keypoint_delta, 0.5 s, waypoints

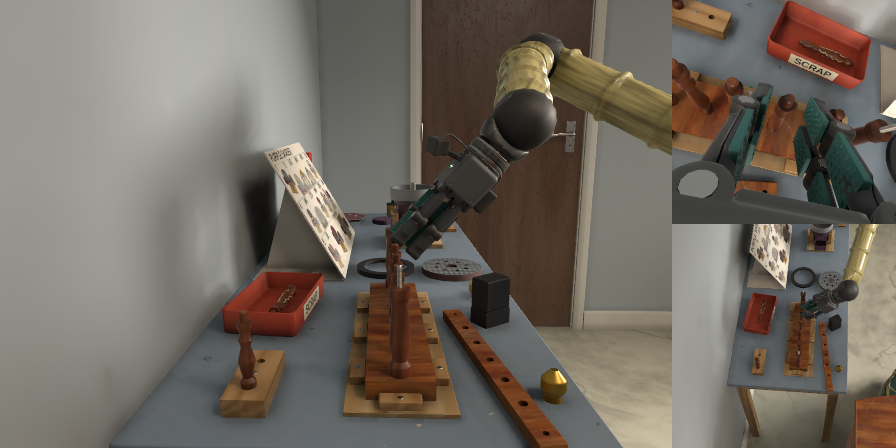R 107 176 723, -68 73 6, 8 -1 100, 33. Camera 321, -1 21 98, 100 3 0

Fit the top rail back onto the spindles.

R526492498520501434485500486
